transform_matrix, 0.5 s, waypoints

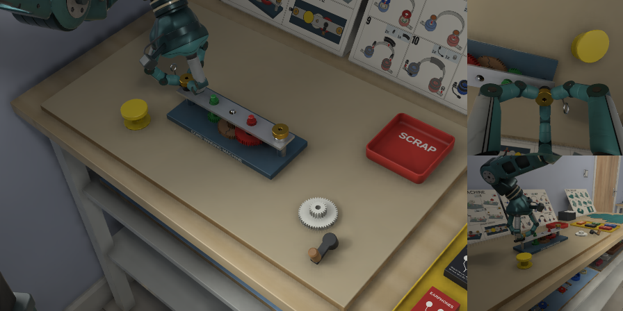R 491 -165 74, 0 0 -100, 78 63 0, 21, tips 0 -20 135, 16 9 134, -15 9 134. Base. Camera -441 -454 894, 67 16 -72, 13 -99 -9
matrix: -0.629 0.777 0.001 0.491 0.777 0.629 -0.001 -0.165 -0.001 0.000 -1.000 0.074; gripper: 0.021; thumb: 0.000 -0.020 0.135; index: 0.016 0.009 0.134; middle: -0.015 0.009 0.134
base: 0.000 0.000 0.000

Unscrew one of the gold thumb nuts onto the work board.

matrix: -1.000 -0.007 0.001 0.491 -0.007 1.000 -0.009 -0.166 -0.001 -0.010 -1.000 0.076; gripper: 0.007; thumb: 0.000 -0.018 0.134; index: 0.013 0.007 0.134; middle: -0.013 0.008 0.134
base: 0.000 0.000 -0.001
